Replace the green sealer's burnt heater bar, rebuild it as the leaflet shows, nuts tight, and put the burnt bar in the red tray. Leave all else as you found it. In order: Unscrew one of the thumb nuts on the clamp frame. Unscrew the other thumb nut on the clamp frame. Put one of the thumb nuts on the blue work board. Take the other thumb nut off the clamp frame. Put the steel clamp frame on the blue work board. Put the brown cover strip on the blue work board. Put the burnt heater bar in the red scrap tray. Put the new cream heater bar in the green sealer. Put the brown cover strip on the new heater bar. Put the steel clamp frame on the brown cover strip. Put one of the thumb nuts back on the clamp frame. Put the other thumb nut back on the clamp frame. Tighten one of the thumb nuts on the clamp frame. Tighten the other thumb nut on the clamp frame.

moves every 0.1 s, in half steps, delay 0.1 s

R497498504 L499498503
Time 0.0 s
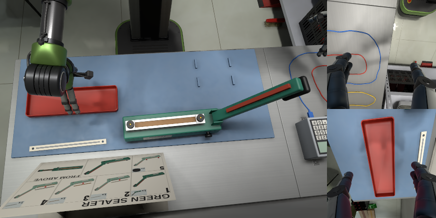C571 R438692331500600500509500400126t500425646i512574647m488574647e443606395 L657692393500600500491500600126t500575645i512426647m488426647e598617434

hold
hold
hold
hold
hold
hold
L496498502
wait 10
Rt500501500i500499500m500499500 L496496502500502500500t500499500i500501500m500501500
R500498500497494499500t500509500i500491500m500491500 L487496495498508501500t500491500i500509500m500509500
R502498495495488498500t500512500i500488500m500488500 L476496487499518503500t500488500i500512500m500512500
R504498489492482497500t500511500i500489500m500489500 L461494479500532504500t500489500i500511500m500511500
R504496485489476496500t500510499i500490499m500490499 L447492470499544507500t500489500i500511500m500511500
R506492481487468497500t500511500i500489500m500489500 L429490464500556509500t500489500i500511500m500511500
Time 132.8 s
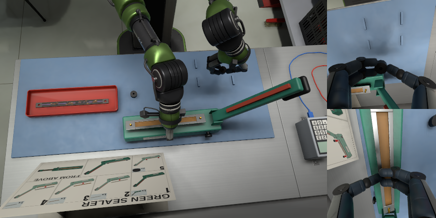C571 R514701306501600499488501599000t500492628i512504627m488504627e473643402 L560687349499600501599501487016t500518629i512484630m488485630e556655434

hold
Rt500505497i500502501m500502501
Rt500494500i500512503m500512503
Rt500484501i500520503m500520503
Rt500482502i500520503m500520503
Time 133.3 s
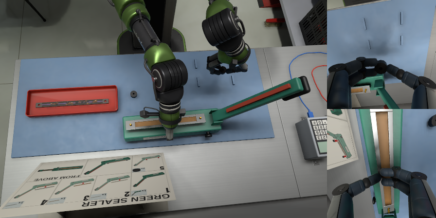C571 R514701306501600500488500599003t500489628i512509629m488509629e473643402 L560687349499600501599501487016t500518629i512484630m488485630e556655434

Rm500513501
hold
Rt500498500
hold
hold
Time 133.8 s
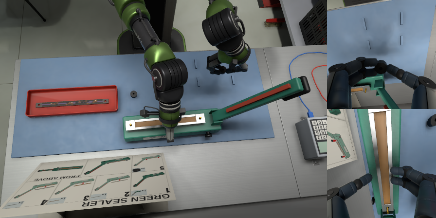C571 R514702306501600500488500599035t500473630i512525631m488525631e473643402 L560687349499600501599501487016t500518629i512484630m488485630e556655434

hold
R498486505
R497472508
R486458521500504500500
R471450537500512500500
R449456559500520500500
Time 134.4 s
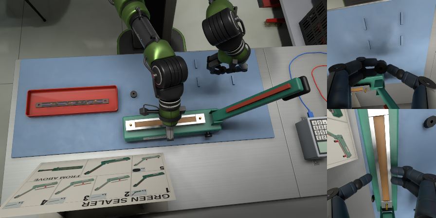C571 R514698307501600499488501599035t500473630i512526631m488525631e473644403 L560687349499600501599501487016t500518629i512484630m488485630e556655434

R430472579501528502500
R415488594503532501500
R410496598503536501500
R410508598503534501500
R414522596501532502500
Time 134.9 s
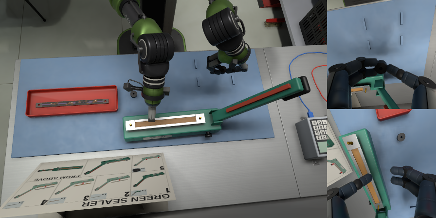C571 R500693322501600500507500600035t500473630i512526631m488525631e465652417 L560687349499600501599501487016t500518629i512484630m488485630e556655434

R425544582501524502500
R443564564501516502500
R460568545
R475562530
R485542519
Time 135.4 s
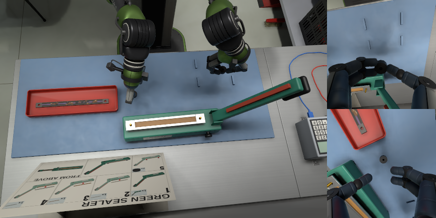C571 R486701337500600500522500597035t500473630i512526631m488525631e456657433 L560687349499600501599501487016t500518629i512484630m488485630e556655433

R492522511
hold
hold
hold
R502514499
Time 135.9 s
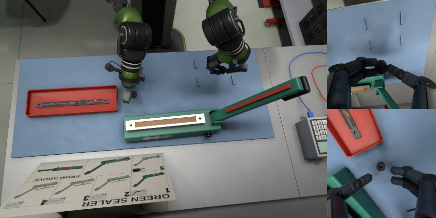C571 R484707340500600500523500597035t500473630i512526631m488525631e455657436 L560687349499600501599501487016t500518629i512484630m488485630e556655433

R504530498
R504540498
R503542501
R501540502
R501538502
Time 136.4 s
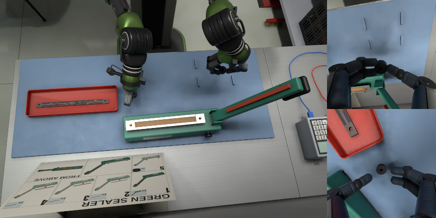C571 R485713339500600500523500597035t500473630i512526631m488525631e455657436 L560687349499600501599501487016t500518629i512484630m488485630e556655433

R501536502
R501532502
R499522503 Lt500492496m500505498
R499512503
hold
